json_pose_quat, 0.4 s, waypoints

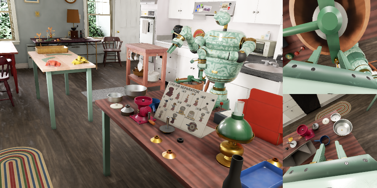R 699 -140 426, 56 -32 -77, -51 -86 -1, 34. L 532 66 228, 0 1 -100, -75 -66 -1, 54. Base. Camera 2228 1016 709, -69 -65 -32, -70 72 4
{"right": {"position": [0.699, -0.140, 0.426], "rotation": [0.084, 0.907, -0.248, 0.331], "gripper": 0.034}, "left": {"position": [0.532, 0.066, 0.228], "rotation": [0.004, -0.911, 0.413, 0.001], "gripper": 0.054}, "base": [0.000, 0.000, 0.000]}

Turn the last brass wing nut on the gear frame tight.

{"left": {"position": [0.486, 0.069, 0.226], "rotation": [0.004, -0.911, 0.413, 0.000]}}
